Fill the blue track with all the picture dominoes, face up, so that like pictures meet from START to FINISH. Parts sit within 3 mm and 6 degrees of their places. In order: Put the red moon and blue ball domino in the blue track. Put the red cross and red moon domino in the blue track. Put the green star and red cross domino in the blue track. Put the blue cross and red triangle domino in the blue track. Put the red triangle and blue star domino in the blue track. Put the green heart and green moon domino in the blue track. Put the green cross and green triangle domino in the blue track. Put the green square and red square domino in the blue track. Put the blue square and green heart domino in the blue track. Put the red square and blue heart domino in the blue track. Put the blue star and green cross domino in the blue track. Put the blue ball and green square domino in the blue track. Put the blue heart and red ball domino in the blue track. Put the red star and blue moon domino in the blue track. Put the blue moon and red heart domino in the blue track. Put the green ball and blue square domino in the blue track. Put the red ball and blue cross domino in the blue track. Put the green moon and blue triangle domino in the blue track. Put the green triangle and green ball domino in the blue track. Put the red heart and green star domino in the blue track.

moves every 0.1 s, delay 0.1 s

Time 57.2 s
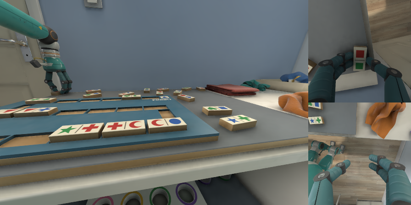C517 R599476279500600500596500527044t500469646i512530646m488530647e632443217 L383522373500600500401500511028t500523646i512478647m488478647e391456300 E506517

Lt500498499i500501499m500501499
L500493500t500494498i500504499m500504499
L501486499501501500500t500490496i500507497m500507497
L510478495501503500500t500488496i500509497m500509497
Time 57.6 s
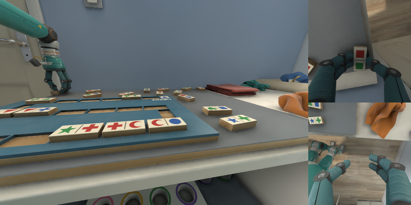C517 R599476279500600500596500527044t500469646i512530646m488530647e632443217 L383520373500600500401500511026t500522646i512479647m488479647e391456299 E506517

L521477489500507500500
L536483483499512500500m500509497
L547492477499515500500e487483483
L555497473500517500500e489485485
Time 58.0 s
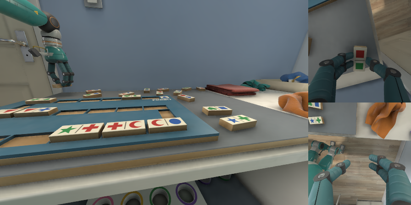C517 R599476279500600500596500527044t500469646i512530646m488530647e632443217 L394512368500600500403500524025t500521645i512479646m488480646e387449294 E506517

L558499470500519500500e492490489
L560500470499519499500e497491493
L560501470499519499500
L560501470499519499500
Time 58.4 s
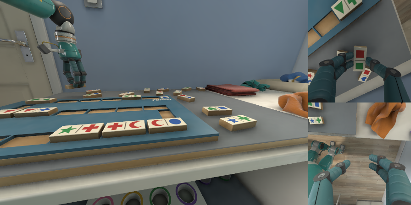C517 R599476279500600500596500527044t500469646i512530646m488530647e632443217 L419512355499600501413499549025t500521645i512480646m488480646e383444289 E506517

L560500470499519499500
L559500470500519499500
L559500471500519499500
L559500471499519500500e524494517
